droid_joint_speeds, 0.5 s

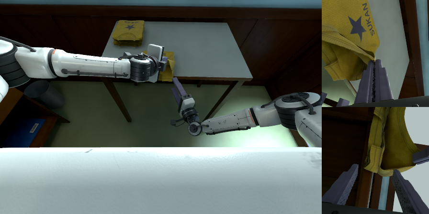R joints 59 28 -123 92 -53 -74 43, 554 -73 762, 95 32 -1, 1 1 100, 70. L joints 82 23 -104 100 16 -55 -2, 620 -19 871, 81 -32 -50, 47 -18 87, 2. Torso joints 304. Base. Head 0 60. Camera 136 0 1255, 50 0 -87, 0 -100 0

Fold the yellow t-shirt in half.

[0.02, -0.08, 0.06, -0.16, 0.04, 0.12, 0.04, 0.46, 0.00, 0.00, 0.00, 0.00, 0.00, 0.00, 0.00, 1.00, 0.000, 0.000, 0.000, 0.000, 0.00, 0.00]
